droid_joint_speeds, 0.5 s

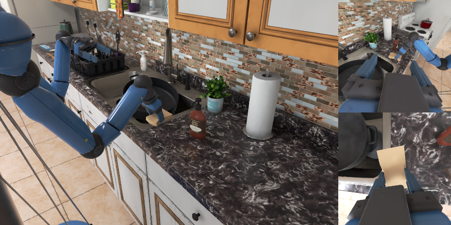R joints -12 21 105 7 -102 5, 598 -83 77, 37 19 -91, 19 -97 -13, 55. L joints 28 23 136 80 -106 -28, 476 184 341, 49 -81 -31, -87 -49 -11, 94. Torso joints 698. Camera 28 -995 682, 51 72 -48, 81 -59 -3

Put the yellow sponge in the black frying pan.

[-0.27, 0.29, -0.53, 0.15, 0.39, 0.05, 0.43, 0.00, 0.00, 0.00, 0.00, 0.00, 0.00, 0.00, 0.000]
